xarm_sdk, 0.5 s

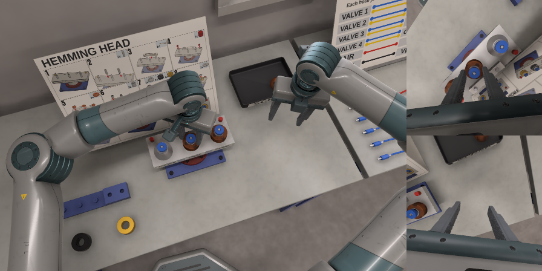R 538 -417 183, 0 0 -100, -43 -90 0, 70. L 557 -141 152, 0 0 -100, 55 84 0, 42. Base. Camera 233 -95 959, 37 -9 -93, -24 -97 0
right.set_servo_cartesian([538.3, -417.4, 183.2, -179.9, 0.0, -25.7])
right.set_gripper_position(462)
left.set_servo_cartesian([556.6, -141.4, 152.1, -180.0, -0.1, 146.9])
left.set_gripper_position(276)
base.move(0.0, 0.0, 0.0)

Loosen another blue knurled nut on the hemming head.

right.set_servo_cartesian([538.2, -417.4, 183.2, -180.0, -0.1, -25.7])
left.set_servo_cartesian([556.6, -141.0, 146.7, -179.8, -0.2, 114.5])
base.move(0.0, -0.1, 0.0)
